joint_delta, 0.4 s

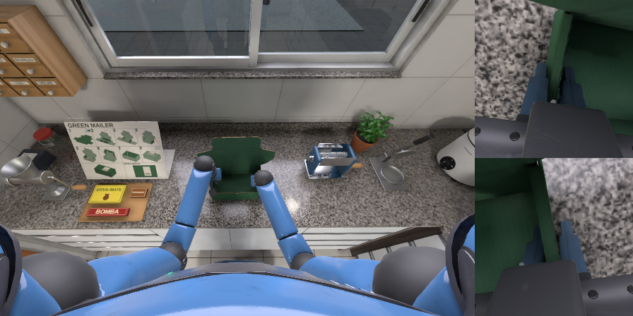R joints -17 2 92 -12 -71 17, 524 -123 24, 44 -8 -90, 1 -100 9, 17. L joints -14 7 94 -1 -89 15, 512 107 53, 21 -4 -98, 2 -100 5, 17. Torso joints 836. Base. Head -1 56. Camera 94 -1 851, 57 -1 -82, -1 -100 0

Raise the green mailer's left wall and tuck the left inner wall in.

R495498478483534513498 L465469486408621532498 T499 B500500500
